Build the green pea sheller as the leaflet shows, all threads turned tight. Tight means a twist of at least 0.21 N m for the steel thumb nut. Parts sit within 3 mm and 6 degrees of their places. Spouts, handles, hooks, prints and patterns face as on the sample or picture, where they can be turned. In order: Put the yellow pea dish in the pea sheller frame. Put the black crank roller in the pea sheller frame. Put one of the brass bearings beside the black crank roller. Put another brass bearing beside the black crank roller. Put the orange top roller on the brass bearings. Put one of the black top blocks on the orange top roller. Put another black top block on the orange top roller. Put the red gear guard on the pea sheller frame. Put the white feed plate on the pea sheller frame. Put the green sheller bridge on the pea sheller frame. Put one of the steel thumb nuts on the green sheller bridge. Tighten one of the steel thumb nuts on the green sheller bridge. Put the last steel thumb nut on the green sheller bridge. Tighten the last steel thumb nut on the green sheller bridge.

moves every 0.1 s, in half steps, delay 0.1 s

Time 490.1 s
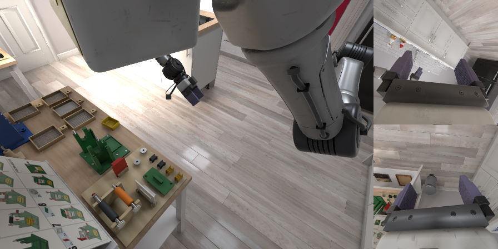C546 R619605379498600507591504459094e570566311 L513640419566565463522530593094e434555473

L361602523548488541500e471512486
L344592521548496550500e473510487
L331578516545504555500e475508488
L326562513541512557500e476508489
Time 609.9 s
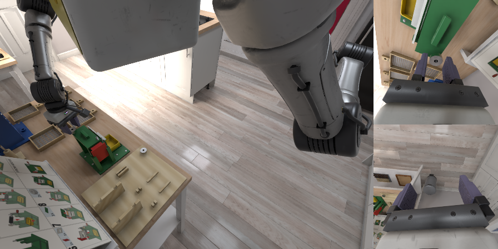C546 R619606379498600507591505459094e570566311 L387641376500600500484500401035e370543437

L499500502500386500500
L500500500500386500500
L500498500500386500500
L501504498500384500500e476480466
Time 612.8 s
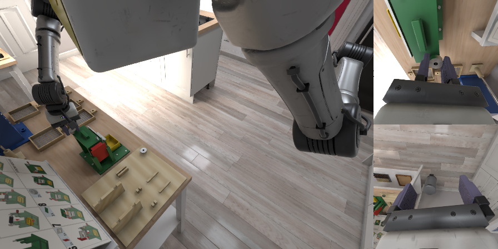C546 R619606379498600507591504459094e570566311 L387644377500600500408500460027e379551443

L503500499500616500500
L501500498500618500500
L501500498500616500500e535522515
L501500498500616500500
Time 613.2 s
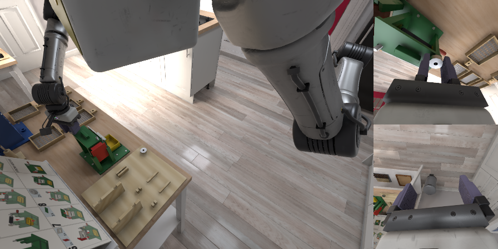C546 R619606379498600507591504459094e570566311 L387644377500600500409500542027e386555447

L501500498500616500500
L501500498500616500500
L501500498500616500500e542526512
L501500498500618500500
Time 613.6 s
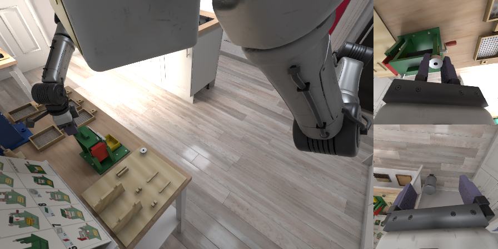C546 R619606379498600507591504459094e570566311 L387644377500600500471500596027e394560449

L500500500500616500500e536520506
L500500500500614500500e517508503
L500500500500616500500e509506500
L500500500500616500500e506504501
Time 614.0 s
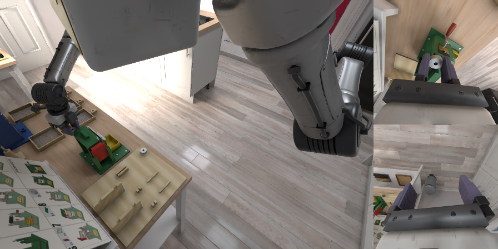C546 R619606379498600507591504459094e570566311 L387644377500600500553500585027e399563450

L500500500500598500500
L502500501500554500500
L502500501500518500500
hold
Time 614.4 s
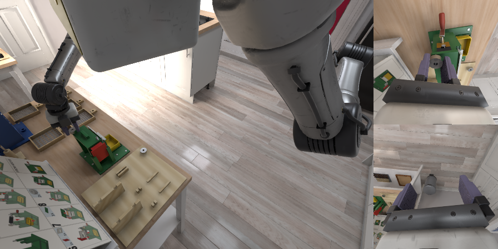C546 R619606379498600507591504459094e570566311 L387644377500600500585500553027e401564450

hold
L502500501500498500510
L502500501500500500508
hold
hold
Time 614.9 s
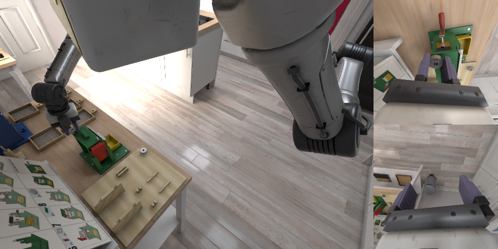C546 R619606379498600507591504459094e570566311 L387644377500600500585500552035e401564450

hold
L498500499
L498496499500482500500
L498488499500438500500
L498482499500402500500
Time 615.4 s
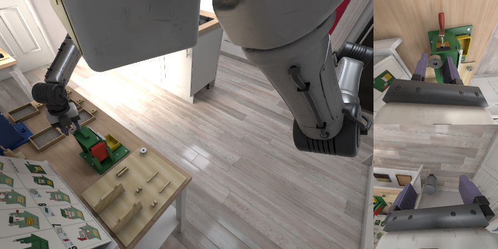C546 R619606379498600507591504459094e570566311 L387643377500600500579500561035e398562450

L500488500500386500500
L502496501500384500500
L500500500500386500500
L499500502500386500500
